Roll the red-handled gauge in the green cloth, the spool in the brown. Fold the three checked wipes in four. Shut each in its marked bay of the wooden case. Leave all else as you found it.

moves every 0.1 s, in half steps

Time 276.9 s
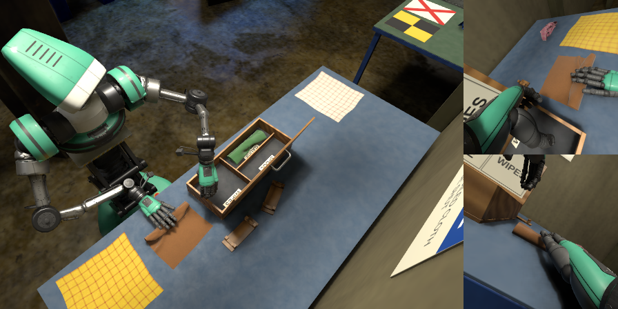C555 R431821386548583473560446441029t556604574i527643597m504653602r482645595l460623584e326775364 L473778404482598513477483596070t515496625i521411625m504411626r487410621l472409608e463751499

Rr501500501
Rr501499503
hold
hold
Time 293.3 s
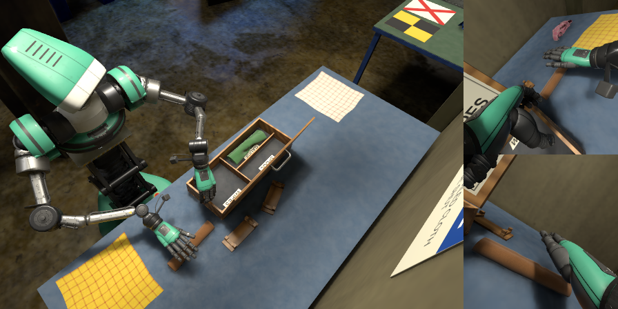C555 R455804348545586477564451440030t556603575i527643597m504653602r482645598l460623585e335757356 L471778396485599507461487591070t515496625i521411625m504411626r487410621l472409608e462752496

R425460458508496509500 L480504457494484492500
R425462458509496511500e425452471 L479506455494486492500
R425460458508496509500e427448477 L478504454495486491500
R423462459508496509500 L478506454495486491500
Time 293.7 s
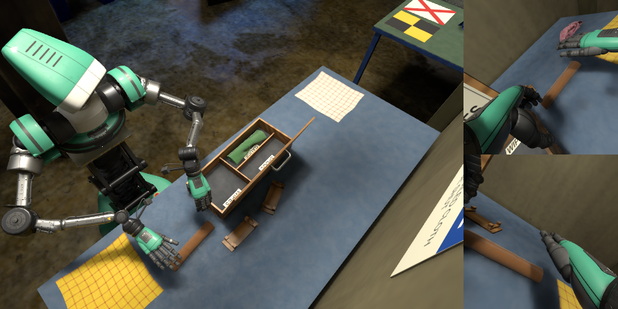C555 R439796340540590483568458440030t556603575i527643597m504653602r482645598l460623585e320748350 L467779387490599502451493587070t515496625i521411625m504411626r487410621l472409608e462752489

R423464459508496509500 L478506454495484491500
R425462461509496511500 L478506454494484492500
R423464465509498514500 L478506454494486492500
R419466470509498514500 L481508454494486492500
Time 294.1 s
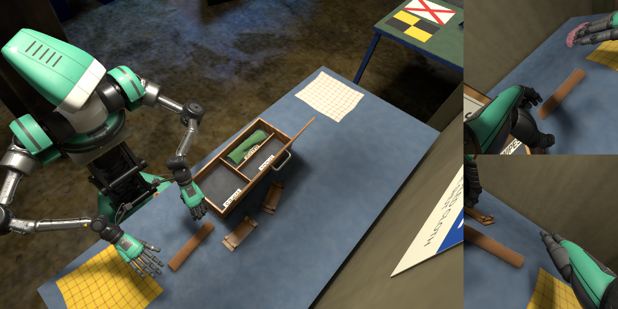C555 R423789332533594489572467439030t556603575i527643597m504653602r482645598l460623585e305740349 L463781377495600498442499581070t515496625i521411625m504411626r487410621l472409608e459754480

R416470473510500515500 L485510453495486491500
R416472475510500515500 L488516453497486493500
R414472477511500517500 L492518455497486493500
R414472477511502517500 L496524457498486494500
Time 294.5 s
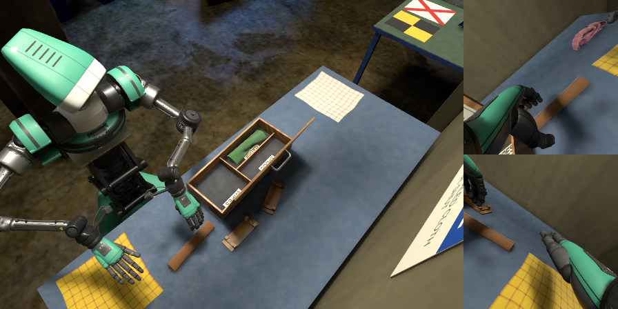C555 R405783327524597495575479437030t556603575i527643597m504653602r482645598l460623585e291734351 L461784367501600495434504575070t515496625i521411625m504411626r487410621l472409608e455755471

R417472477511502517500 L499524457498488494500
R417474477511500517500 L500526456498488494500
R417472477510500515500 L500526456498488494500
R423474478510500515500 L500524462498490494500
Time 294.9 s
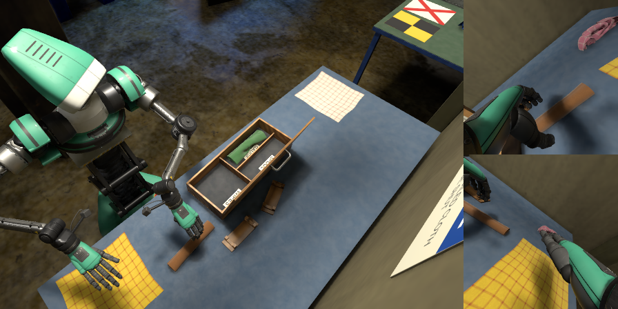C555 R388778323513599502576491436030t556603575i527643597m504653602r482645598l460623585e280730356 L461789358505600494428508569070t515496625i521411625m504411626r487410621l472409608e450756462

R434478482509502514500 L500520469498490494500
R453484486508502509500 L502514477
R471492493505500506500 L500508484499496498500
R487496497 L499504493
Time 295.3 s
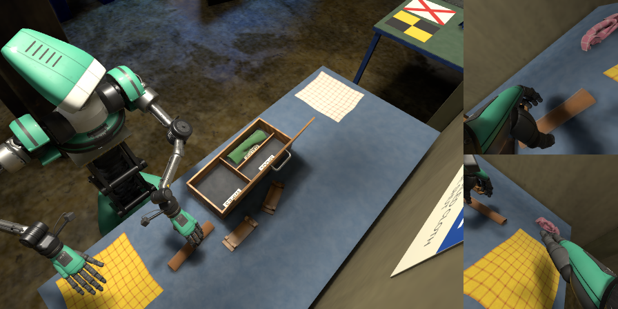C555 R377774320506600507576500435030t556603575i527643597m504653602r482645598l460623585e275729359 L461792353508600494425510565070t515496625i521411625m504411626r487410621l472409608e447756457

hold
R500498500
hold
hold
Rt510493504i499496506m500498503
